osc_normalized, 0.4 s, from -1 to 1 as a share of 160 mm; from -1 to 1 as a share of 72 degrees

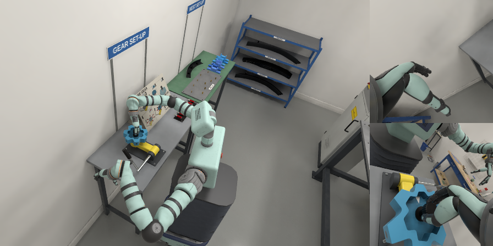R 509 -111 160, 0 -1 -100, -49 87 -1, 26, tips 11 21 104, 19 57 105, 3 61 105. L 477 333 245, 0 0 -100, -100 0 0, 81, tips 13 10 103, 18 -89 104, 3 -89 105. Base. Camera 98 860 1301, 8 -72 -69, -96 -25 15

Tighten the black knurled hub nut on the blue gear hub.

[-0.007, 0.027, 0.005, 0.002, -0.001, -0.536, 0.73, 0.010, 0.001, -0.001, 0.000, -0.007, -0.006, 0.000, 0.000, 0.000, 0.000, 0.000, 0.000, 0.000, 0.000, 0.000, -1.00, 0.000, 0.000, 0.000, 0.000, 0.000, 0.000, 0.000, 0.000, 0.000, 0.000, 0.000, 0.000]
